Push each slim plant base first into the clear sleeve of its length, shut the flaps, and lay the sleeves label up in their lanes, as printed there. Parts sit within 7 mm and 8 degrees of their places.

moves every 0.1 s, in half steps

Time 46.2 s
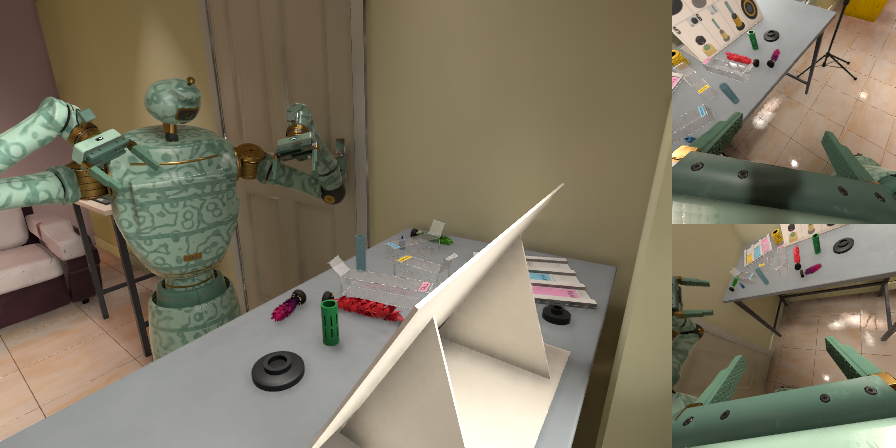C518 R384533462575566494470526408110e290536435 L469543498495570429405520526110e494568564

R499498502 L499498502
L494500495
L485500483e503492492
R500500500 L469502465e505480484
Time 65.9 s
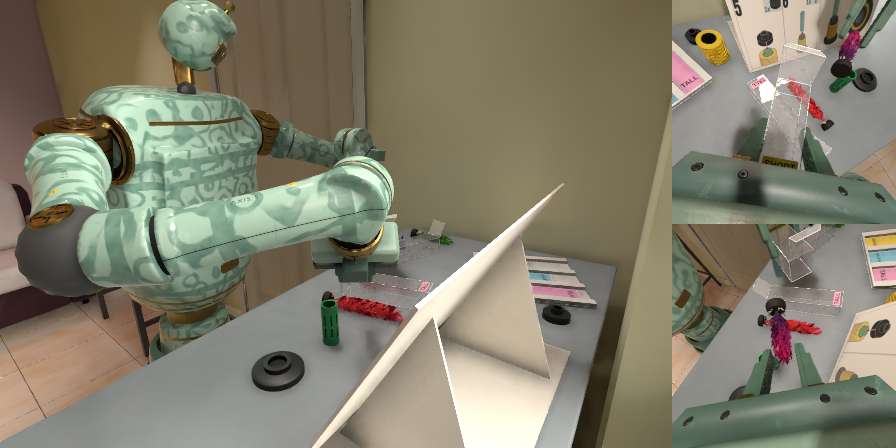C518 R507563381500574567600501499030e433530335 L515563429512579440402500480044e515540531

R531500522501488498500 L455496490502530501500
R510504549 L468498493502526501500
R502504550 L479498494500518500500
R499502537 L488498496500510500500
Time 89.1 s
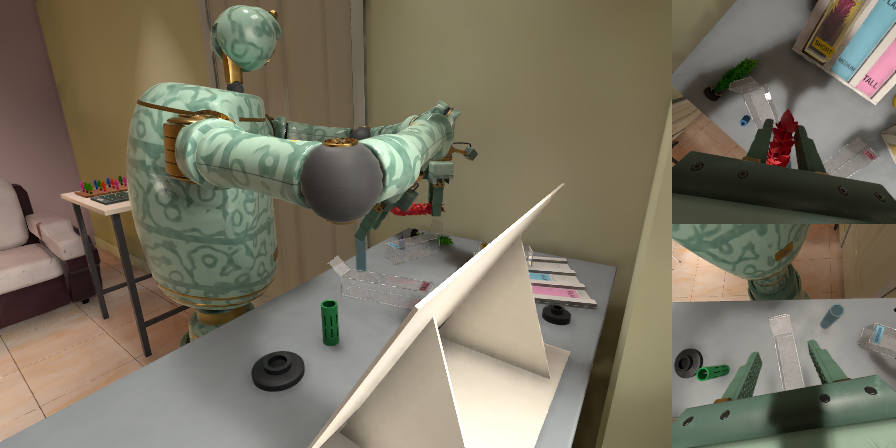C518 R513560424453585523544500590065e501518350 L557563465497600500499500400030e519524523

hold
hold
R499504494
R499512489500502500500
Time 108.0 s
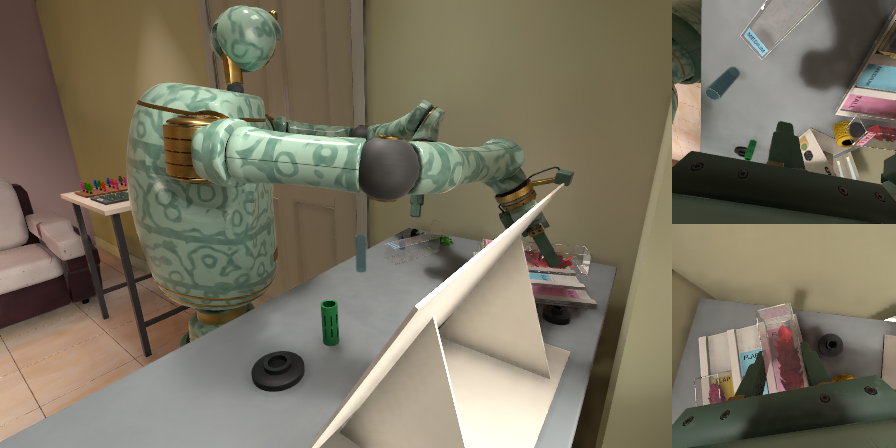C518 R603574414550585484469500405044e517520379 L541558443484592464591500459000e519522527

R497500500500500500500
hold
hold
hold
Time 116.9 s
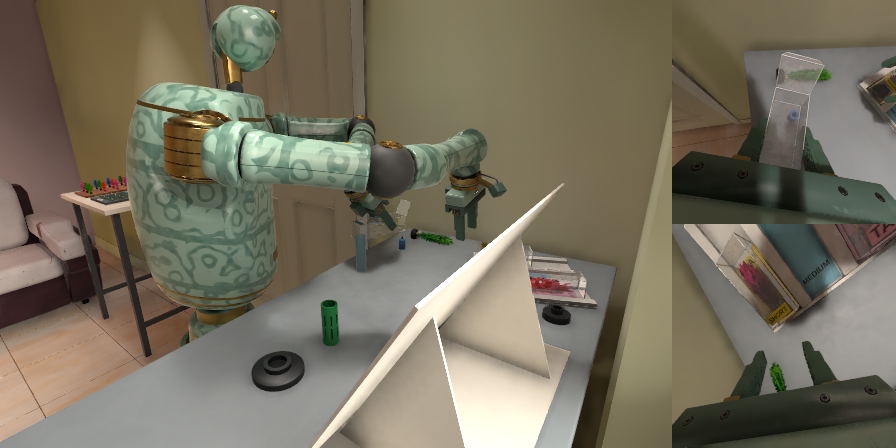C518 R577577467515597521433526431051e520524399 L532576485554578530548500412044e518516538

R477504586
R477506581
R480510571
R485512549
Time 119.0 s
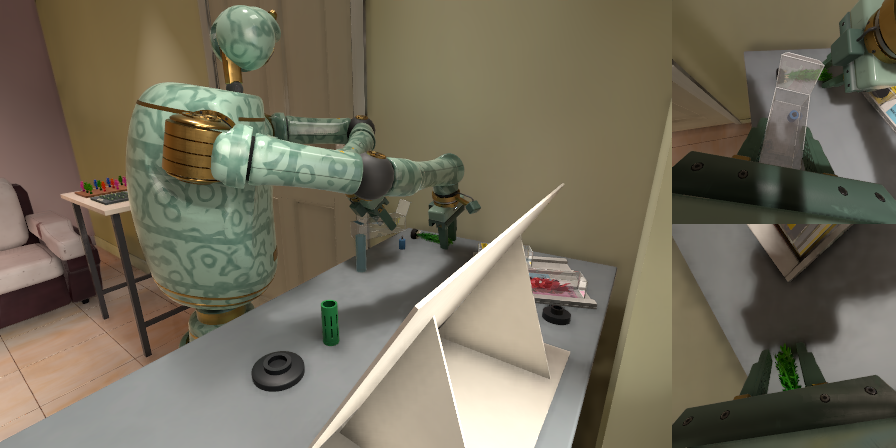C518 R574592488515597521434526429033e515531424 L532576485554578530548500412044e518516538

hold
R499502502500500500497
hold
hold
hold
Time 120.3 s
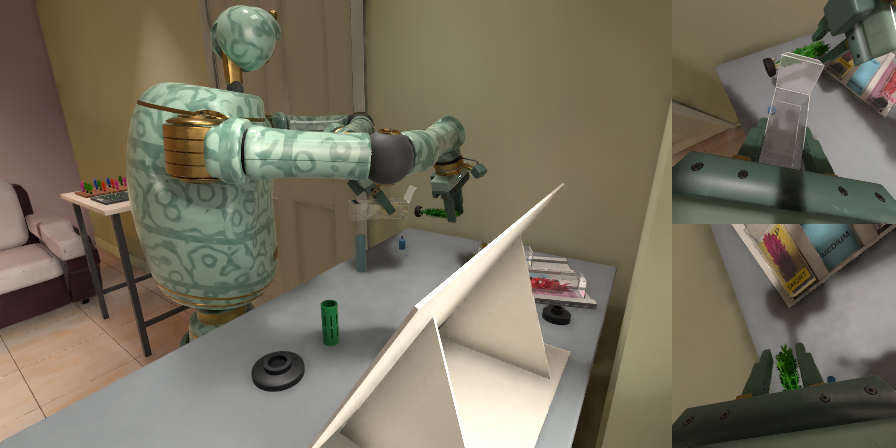C518 R574568474525595519438531428032e521519405 L531562475556582511516502401044e517513541

R497456406499502489500 L496472456498534503500e500526497
R498464402497502490500 L498478458497534500500e499530494
R497472399496502495500 L496482456497532500500e501532493
R497478399497502498500 L495486458497532500500
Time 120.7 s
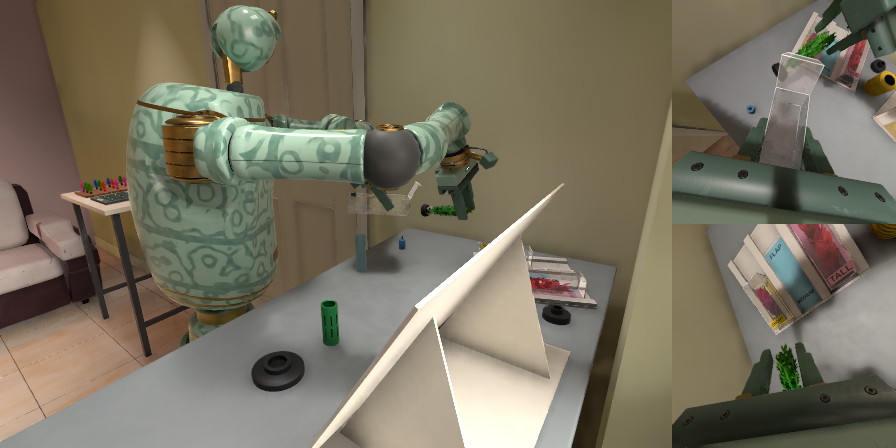C518 R574561452531593517439534428032e519517384 L530557466555583495491500400044e517519539

R496482398499500502500 L496490459497532498500
R493486398498500506500 L496492459497532498500
R493490398500496510500 L495496461497534498500
R492494400502492514500 L495498464498534496500
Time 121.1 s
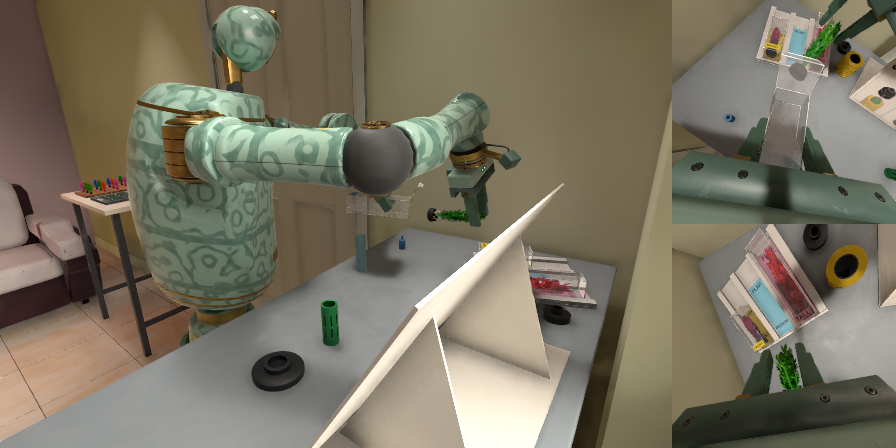C518 R573558430526595518439531427032e513515367 L529556457553582480466498406044e517527538

R489496413505490519500 L496500466496532495500
R483496434507488521500 L496500469498532493500
R471500482505490514500 L496502476498530493500e487540500
R460502525 L496502482498526493500e488538503
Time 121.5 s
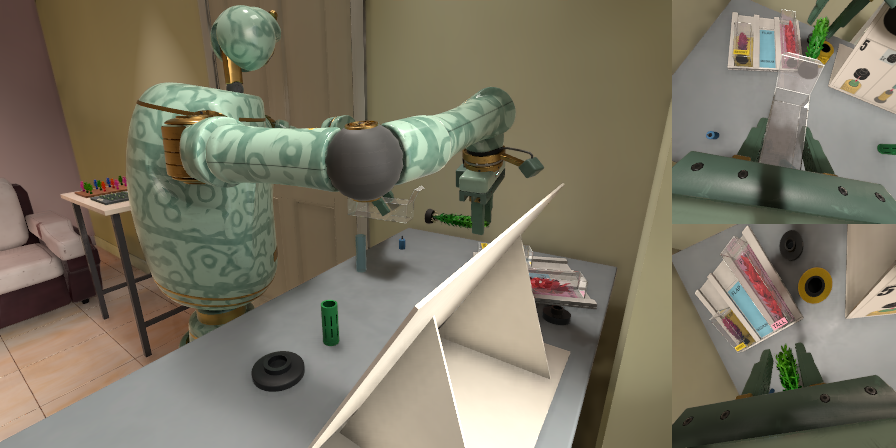C518 R568558420514596523441526424032e508514358 L529557451550580466445499416044e515535537

R463502537 L497502488499520494500e489526504
R474500528 L498500493500512497500
R485498513 L498500496498506499500
hold
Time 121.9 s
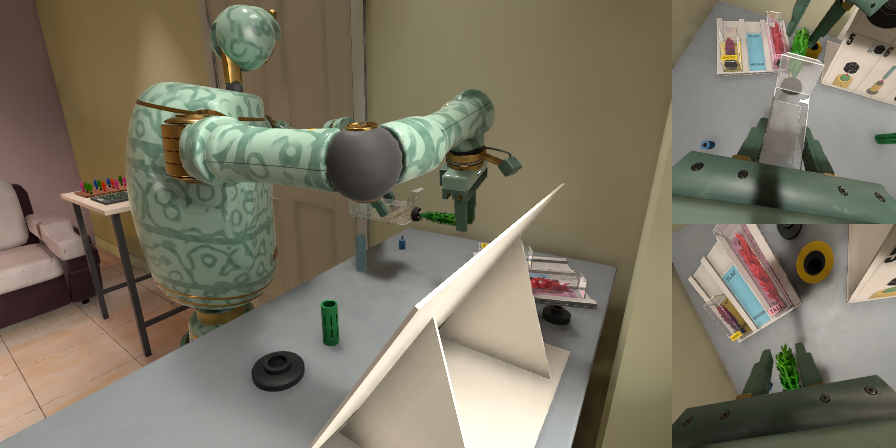C518 R563558425514596522441526424032e508515359 L529557449549578461439499421044e513539538

hold
hold
hold
R494498505 L499498502501500498495
R488498509499498502500
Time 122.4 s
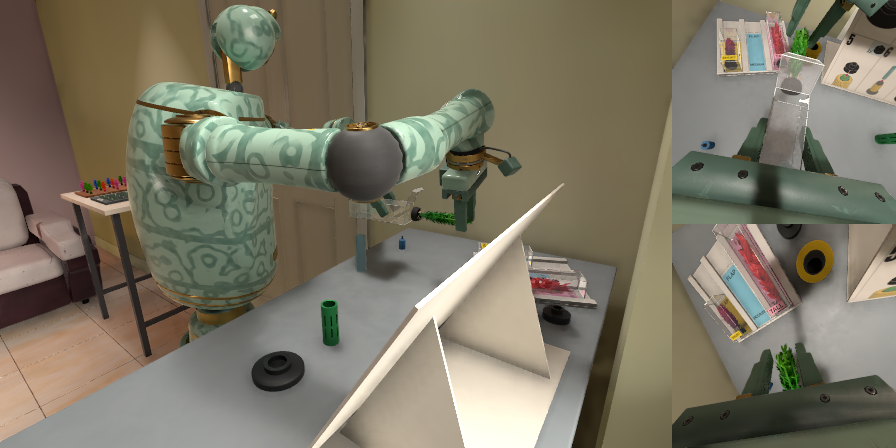C518 R563558426514596523441526424032e508515359 L529557449549578462439500421044e513539538

R485498509 L498498499500500500495
R484498511
R485498509 L500500500500500500504
R489498507
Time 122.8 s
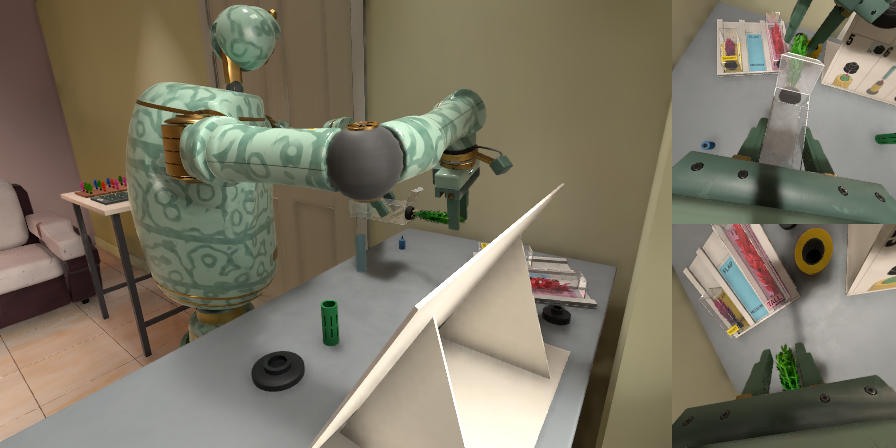C518 R560558428513597522442525423032e508515359 L529557449549578462439500421044e513539538

hold
R496500502
R497500500
L497498500
R497498500
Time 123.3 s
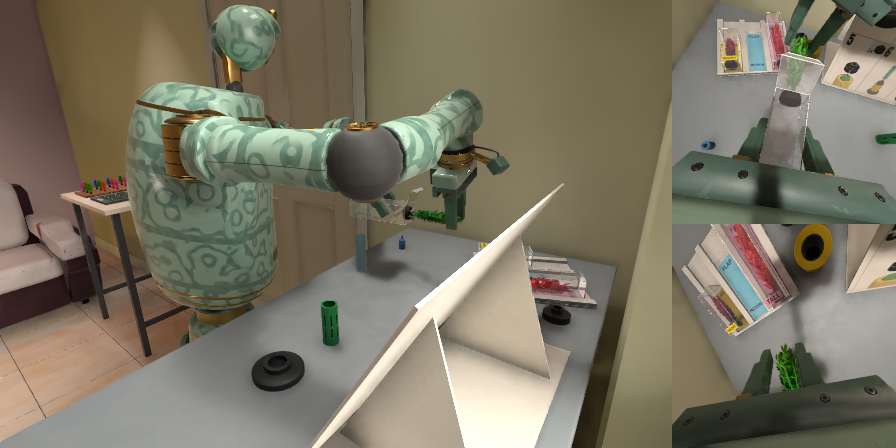C518 R559558428513597522442525423032e508515359 L529557449549578462439500421044e513539538

R491498505
R482498514
R468500525
R457500532
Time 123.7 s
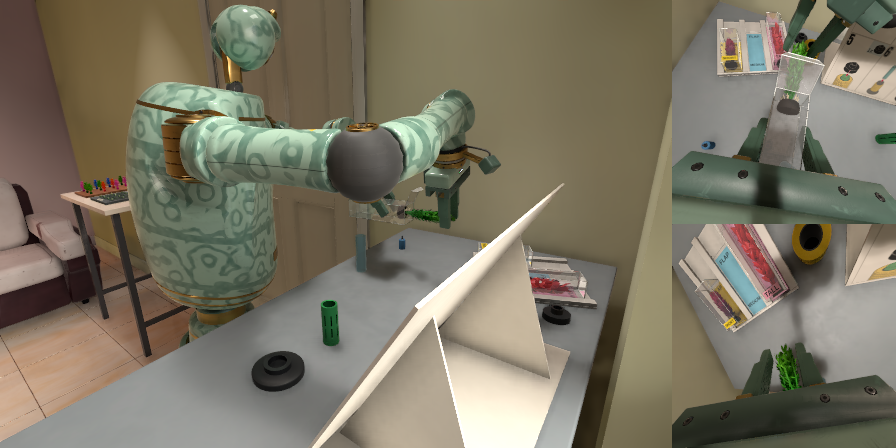C518 R555558431513597522441525423032e508515359 L529557449549578462439500421044e513539538

R452500536
R453502534
R464502527
R476500517
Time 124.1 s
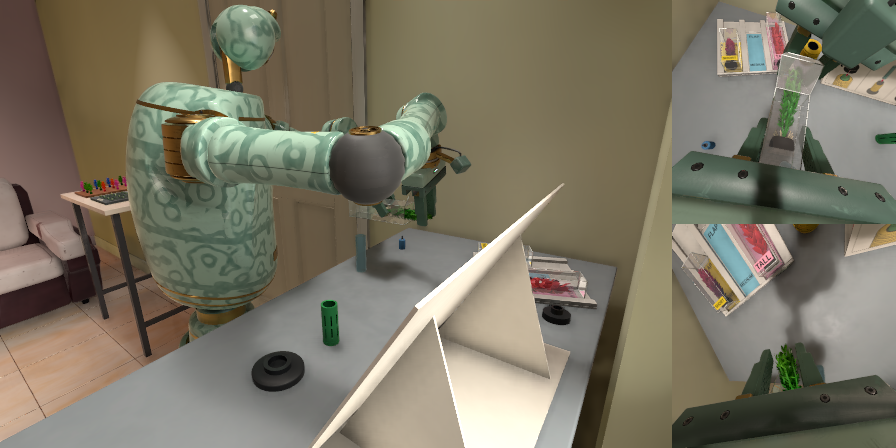C518 R546559438513597522441525423032e509516360 L529557449549578462439500421044e513539538

R487498510
R495498504500500500509
hold
hold
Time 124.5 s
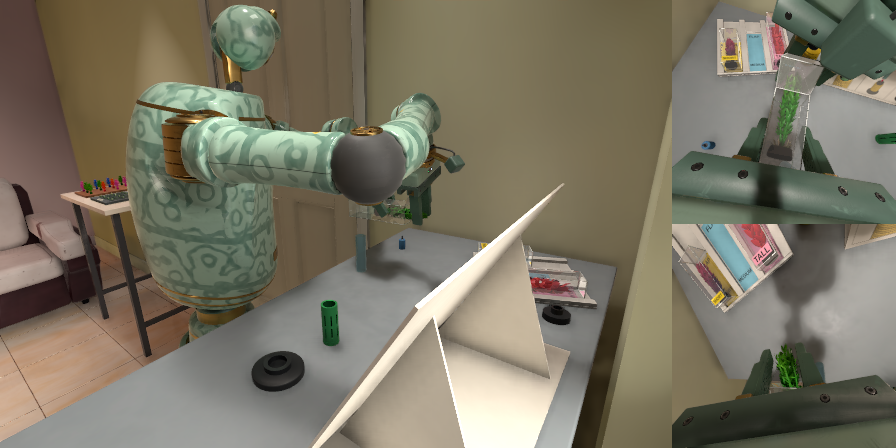C518 R544558440513597522441525423032e509516361 L529557449549578462439500421044e513539538

hold
hold
hold
hold
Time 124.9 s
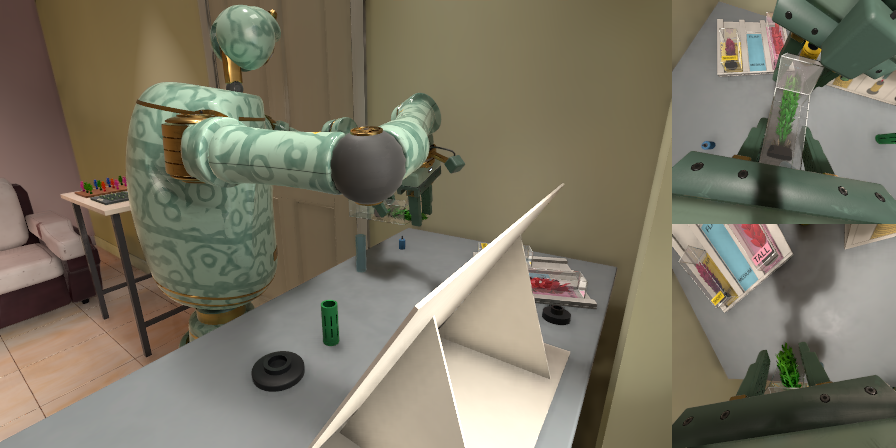C518 R545558439513597522441525423041e509516361 L529557449549578462439500421044e513539538

R500500500502500504500
R501500498503500510500
R505500496505498516500
R506500495510496523500
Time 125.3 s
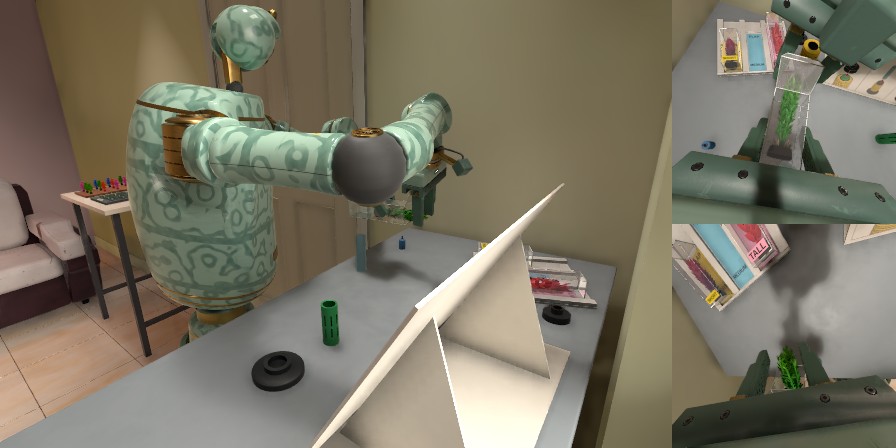C518 R545559439503597525440522423041e510517361 L529557449549578462439500421044e513539538

R505502494512496527500
R506502492512496530500
R508500493511496531500
R509500492511496531500
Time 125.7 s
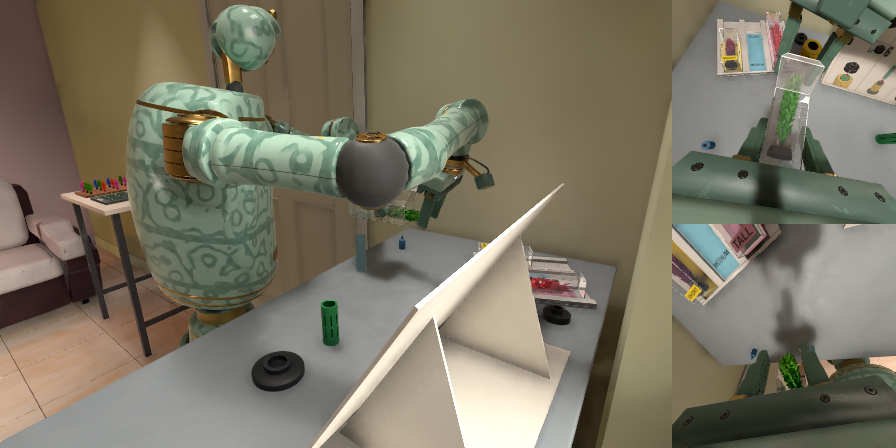C518 R547559437480592533438515423041e511518363 L529557449549578462439500421044e513539538

R509500492509496530500
R509500492509496530500
R509498492511496531500
R508498493511496531500
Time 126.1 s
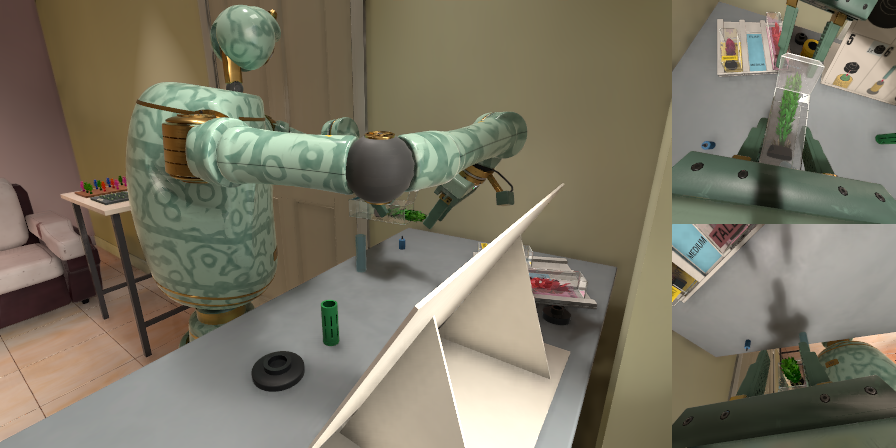C518 R549559435458582539438506422041e514518369 L529557449549578462439500421044e513539538

R508498493511496529500
R508498493509496525500
R505498494506498518500
R502496497504500511500
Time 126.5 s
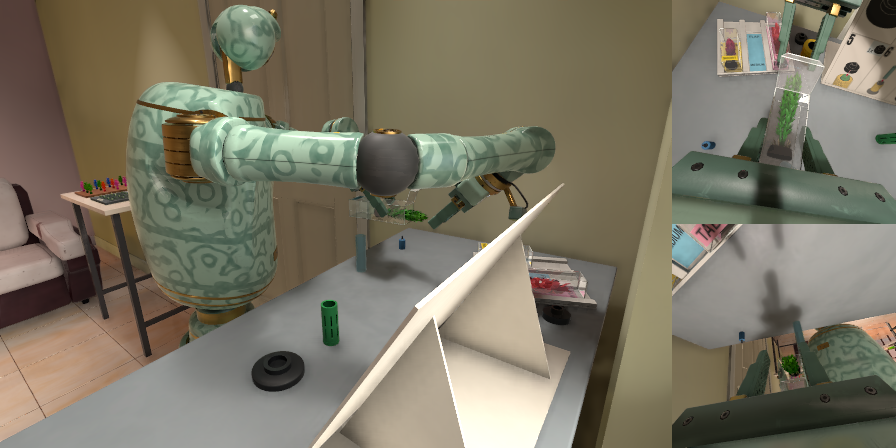C518 R551559434444571543439500421041e517518377 L529557449549578462439500421044e513539538

hold
R500500500502500501500
hold
R499500502500500500460
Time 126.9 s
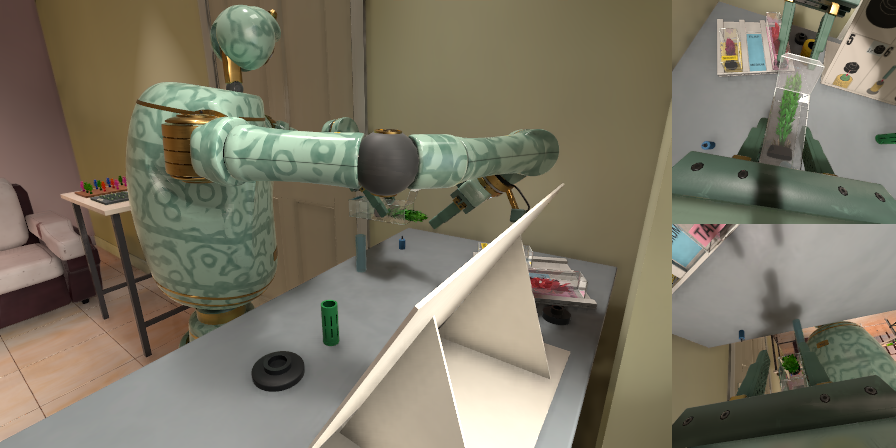C518 R551559434443569544439500421041e517518378 L529557449549578462439500421044e513539538

R497498500
hold
hold
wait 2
R495498504
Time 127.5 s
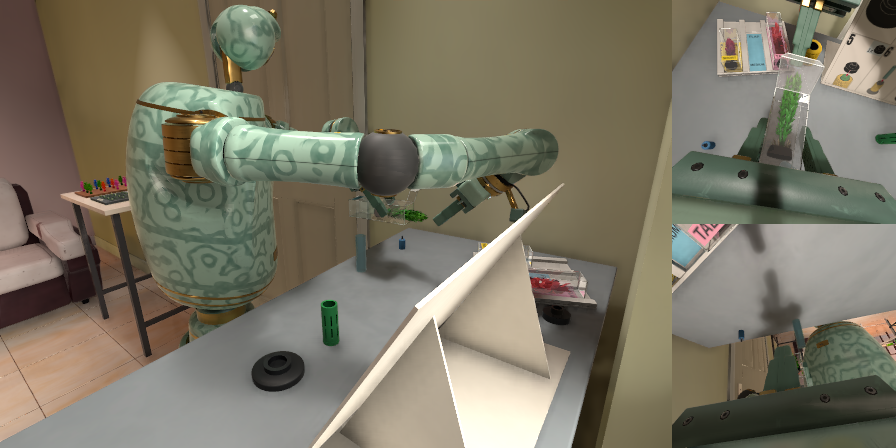C518 R551559434443570544439500421000e517518378 L529557449549578462439500421044e513539538

R487498510
R475500519
R462498526
R457496530499500502500
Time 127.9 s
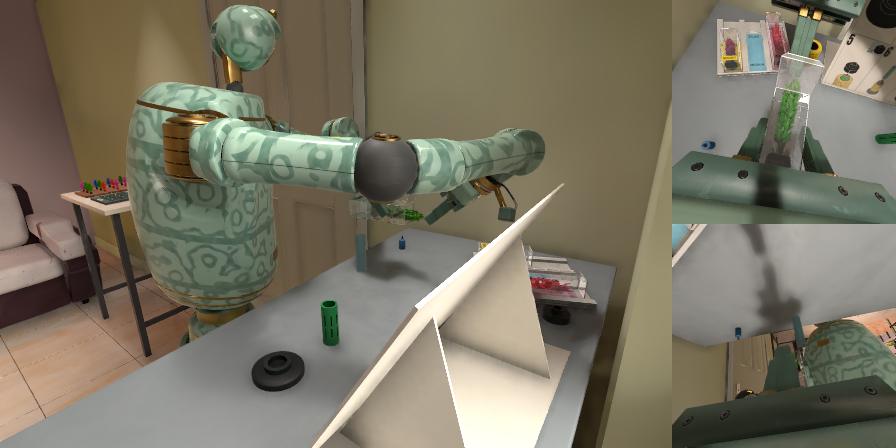C518 R546559438443570544439500421000e516520375 L529557449549578462439500421044e513539538

R458496531
R462496529
R471496521
R479498514
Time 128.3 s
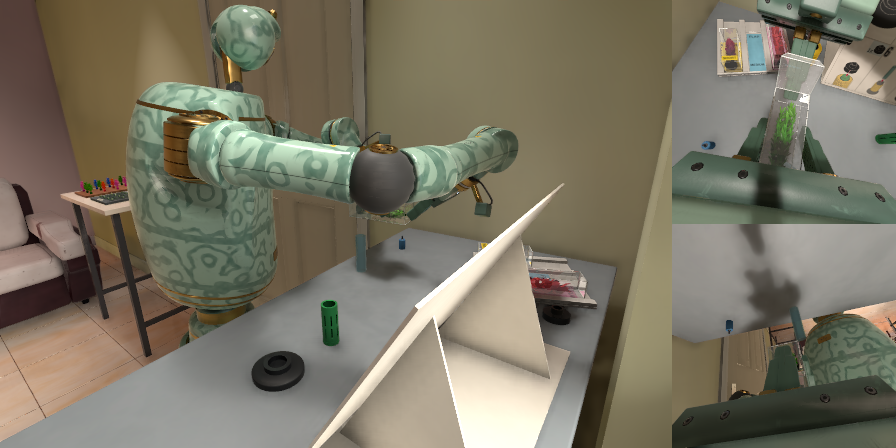C518 R538558444443570544439499421000e514523372 L529557449549578462439500421044e513539538

R484498511
R489498507
hold
hold
hold
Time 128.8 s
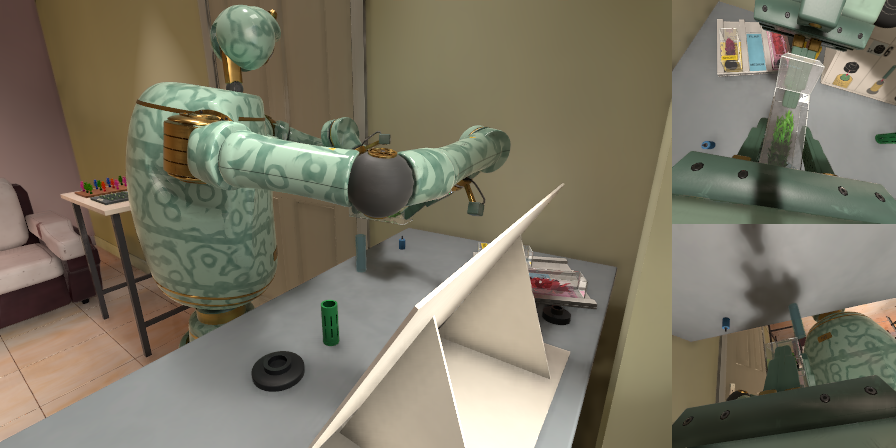C518 R536558445443569544439499421000e514524372 L528557449549578462439500421044e513539538

R495500504
R492500507
R492498507
R494498505500498500500
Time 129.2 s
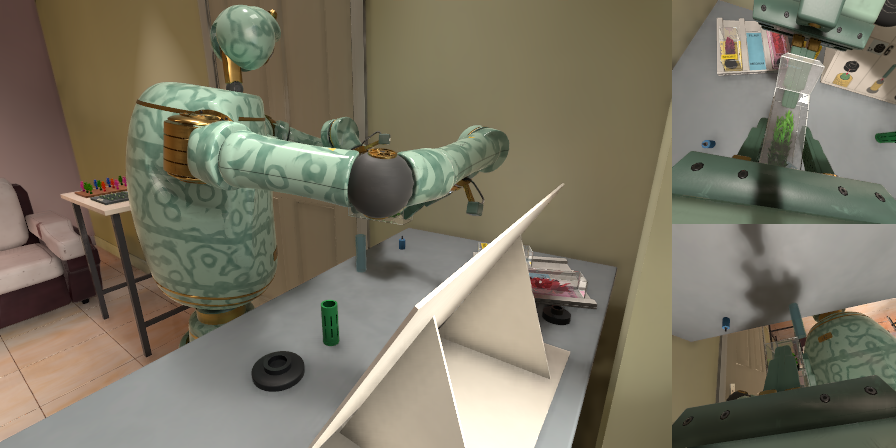C518 R536558446443570544439500421000e514524372 L528557449549578462438500421044e513539538

hold
hold
R505500494
R521496483500500500500
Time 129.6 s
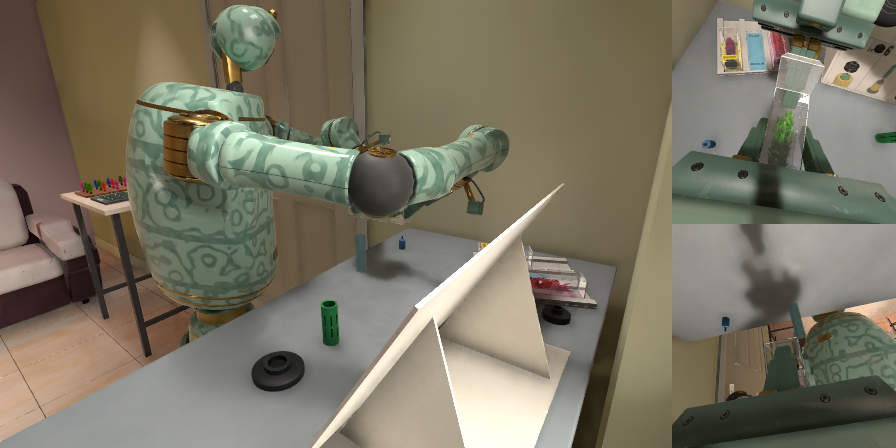C518 R536558445443570543439499420000e514524372 L528557449549578462439500421044e513539538

R544488466495500494500
R557474456490500487500
R544448466485500481500
R519424485481500475500
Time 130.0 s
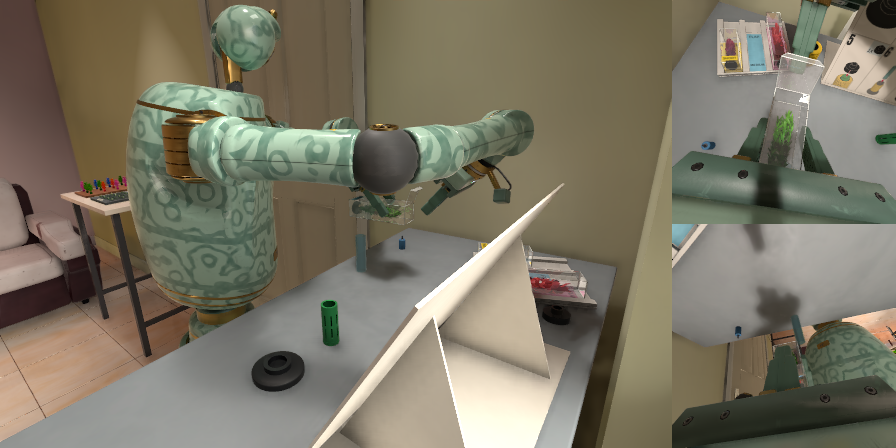C518 R546552438449577538439499421000e516514373 L529557449549578462439500421044e513539538

R496418502481500472500
R478428516480500474500
R458458531483500479500
R444490543487500485500
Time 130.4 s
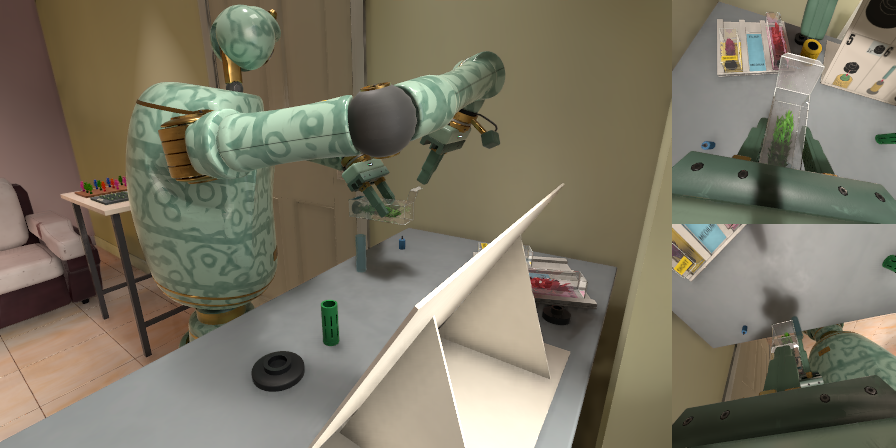C518 R542538441465590526439500421000e515503372 L529557449549578462439500421044e513539538

R455524531492500491500
R478546516
R510550490500500500500
R534544473
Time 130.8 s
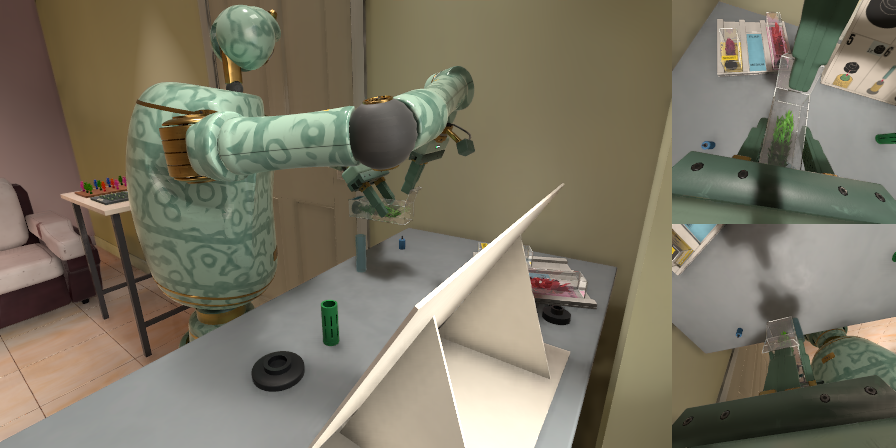C518 R538546444469592523439499421000e515508372 L529557449549578462439500421044e513539538

R532550475
R519558485
R505556496
R495550504
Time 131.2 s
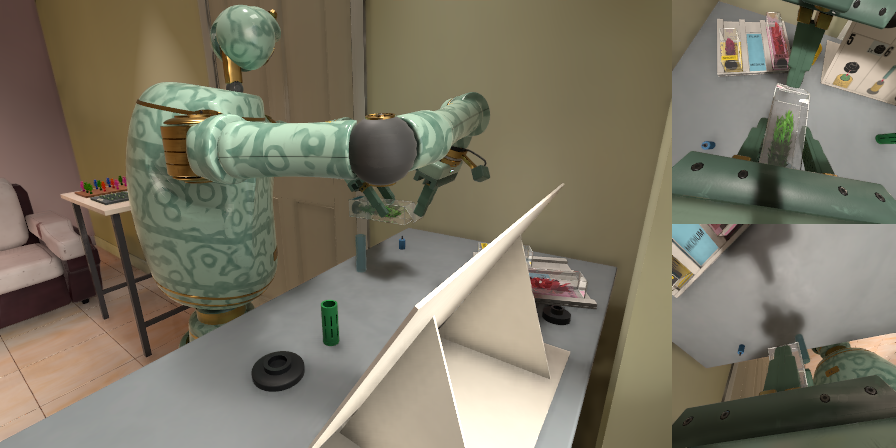C518 R543558440469592523439499421000e515513371 L529557449549578462439500421044e513539538

R487538507e498532499
R484524511
R484510511
R487498510
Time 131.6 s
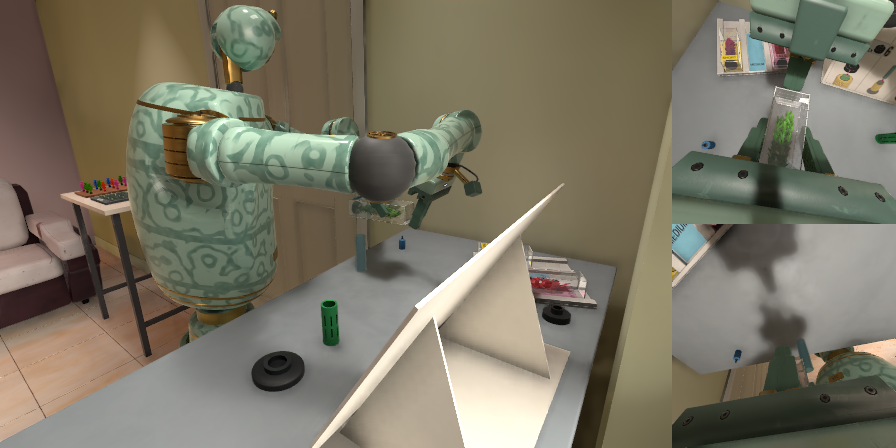C518 R540564442469592523439499421000e514518371 L528557449549578462439500421044e513539538

R485492509
R488492509
hold
hold
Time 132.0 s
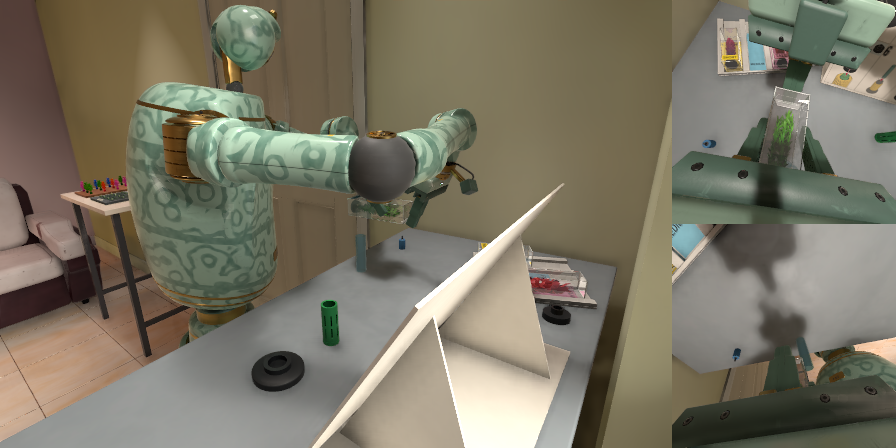C518 R539563443470593522439499421000e514518371 L528556450549578462439500421044e513538538

hold
R488492509 L505502496500500500490
R483488512
R479484514 L505504496
R478484516
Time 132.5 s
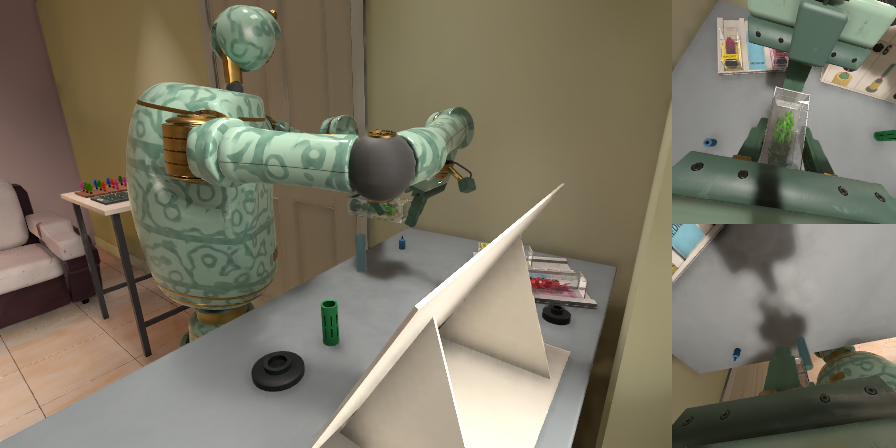C518 R538563443471593522439499421000e514518371 L527556450548579462438500421043e513538538

R479486517
hold
hold
R483488512
R488492509
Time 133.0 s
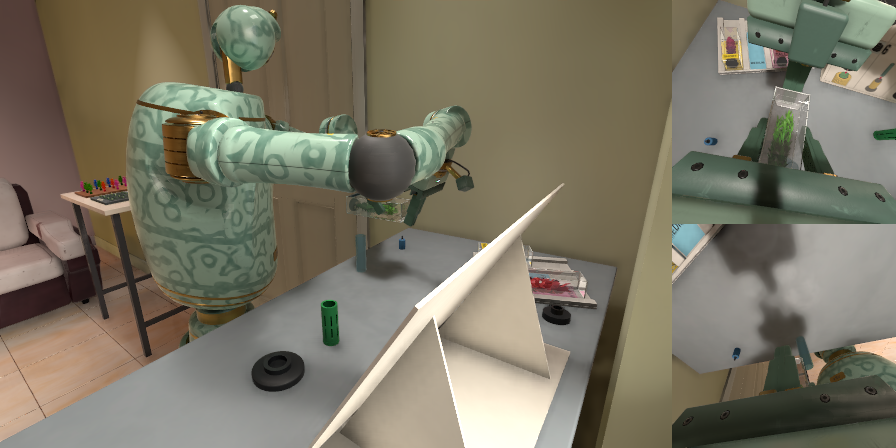C518 R538562444472594521438500421000e514518371 L527555450548579462438500421043e513538539

R495496504
R495498504
hold
hold
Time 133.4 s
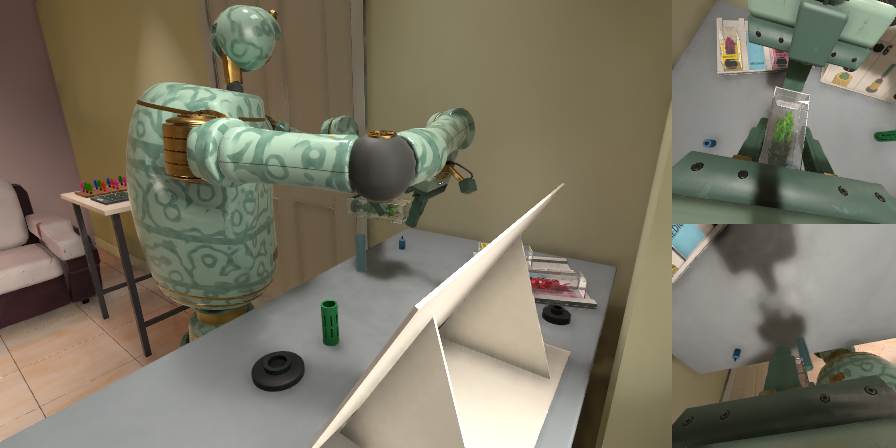C518 R539563443471593522439500421000e514518371 L528556450548579462438500421043e513538538

hold
R499496502
R508496493
R522488482
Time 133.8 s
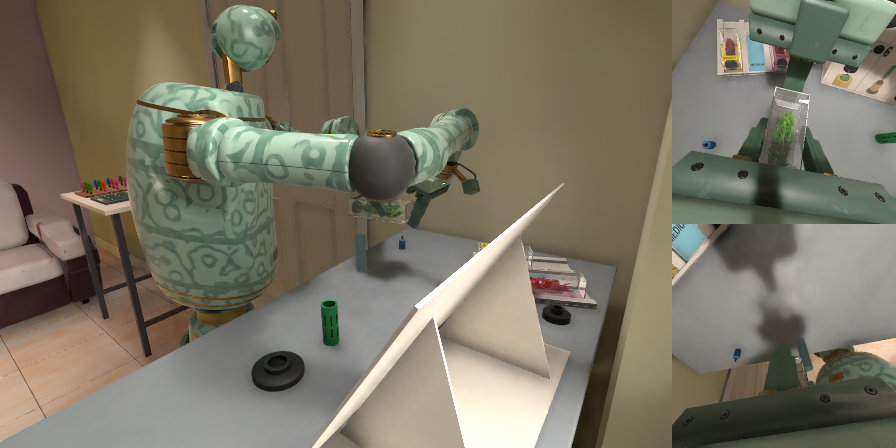C518 R540563442470593523439499421000e514518371 L529557449549578462438500421043e513539538

R535476471
R538460471
R531452476
R519460485
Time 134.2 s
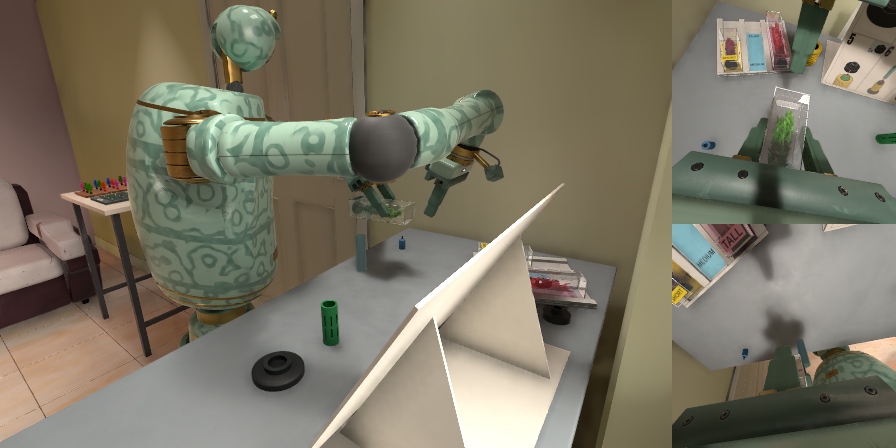C518 R548554436469592523439499421000e515512371 L529557449549578462439500421043e513539538

R512474491
R505486496
hold
hold
B500500499
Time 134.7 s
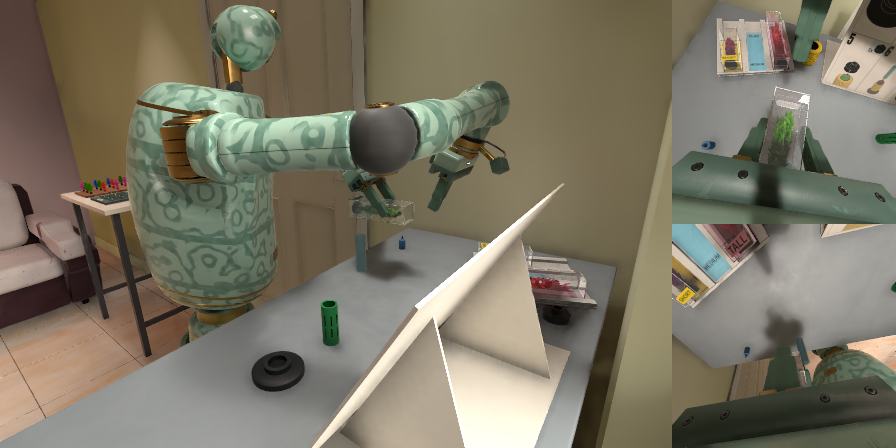C518 R549552435469592523439499421000e515509372 L529557449549578462438500421043e513539538

B500500489
B499500472
B499501455
B499501445
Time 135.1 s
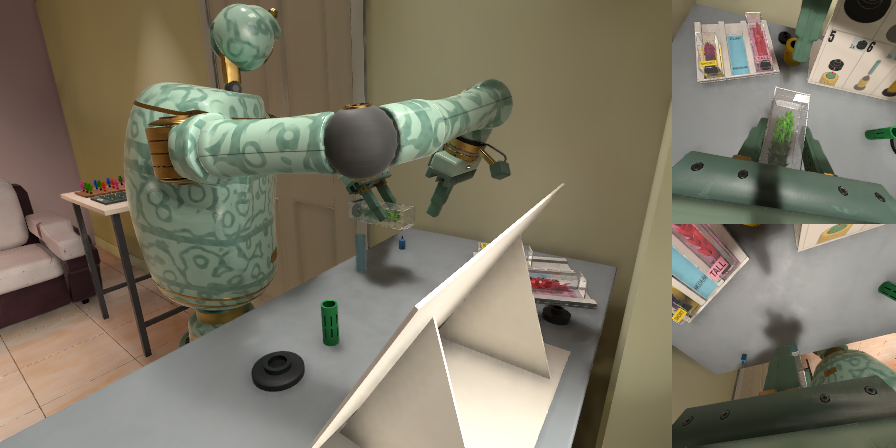C518 R545552423472592526432499427000e507509365 L527557439545578457431500428043e518539530

B499501443
B499501450
B499500463
B500500482
